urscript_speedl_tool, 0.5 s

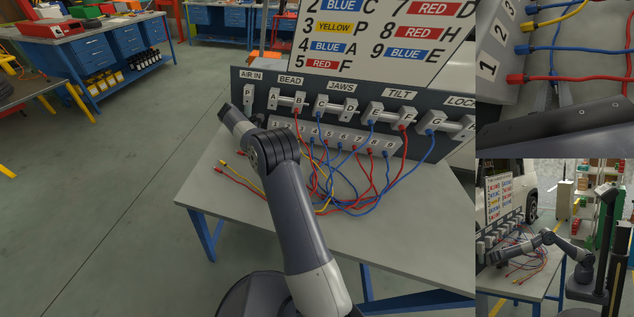R 138 513 568, 77 63 -6, -8 0 -100, 14. Base. Camera 531, 0 73 69, 100 0 0

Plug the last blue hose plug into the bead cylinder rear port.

speedl(in_tool([-0.028, -0.007, -0.038, 0.04, 0.00, -0.04]), a=5)
rq_move(255)
set_base([0.000, 0.000, 0.000])
